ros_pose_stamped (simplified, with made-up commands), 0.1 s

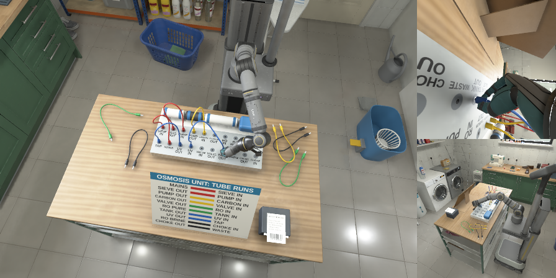R 559 -41 66, -43 -44 -79, 70 -71 1, 1, tips 11 30 104, 13 50 105, 6 38 53. Base. Camera 1078 -64 1191, -45 -5 -89, -14 99 2
pose: {position: {x: 0.5594, y: -0.0412, z: 0.0659}, orientation: {x: 0.876, y: 0.355, z: -0.298, w: 0.129}}
gripper: {position: 0.0011}
thumb: {thumb_x: 0.0115, thumb_y: 0.0305, thumb_z: 0.1039}
index: {index_x: 0.0130, index_y: 0.0501, index_z: 0.1054}
middle: {middle_x: 0.0058, middle_y: 0.0382, middle_z: 0.0526}
base: {forward: 0.0000, left: 0.0000, turn_left: 0.000}

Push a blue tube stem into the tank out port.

pose: {position: {x: 0.5569, y: -0.0406, z: 0.0527}, orientation: {x: 0.875, y: 0.357, z: -0.300, w: 0.126}}
gripper: {position: 0.0000}
thumb: {thumb_x: 0.0171, thumb_y: 0.0569, thumb_z: 0.0911}
index: {index_x: 0.0191, index_y: 0.0220, index_z: 0.0904}
middle: {middle_x: 0.0058, middle_y: 0.0377, middle_z: 0.0528}
